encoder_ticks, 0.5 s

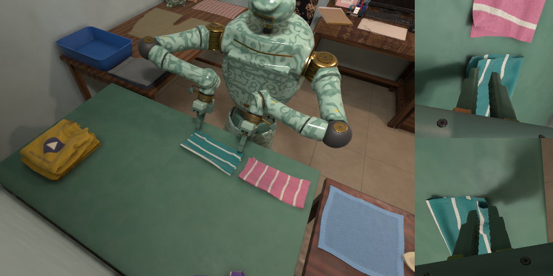R joints 111 39 -105 137 -151 100 164, 453 -132 803, 38 0 -92, -92 5 -38, 14. L joints 97 30 -97 134 82 -120 52, 476 86 801, 58 0 -82, 82 -5 58, 15. Torso joints 168. Base. Camera 1053 218 1541, -57 -29 -77, -49 87 3
3310,2492,851,3607,333,3184,3913,14,3152,2385,945,3577,2982,683,2642,15,168,0,0,2048

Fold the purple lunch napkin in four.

3410,2538,944,3480,637,3204,3687,25,3273,2461,1067,3547,3293,727,2503,25,167,0,0,2048
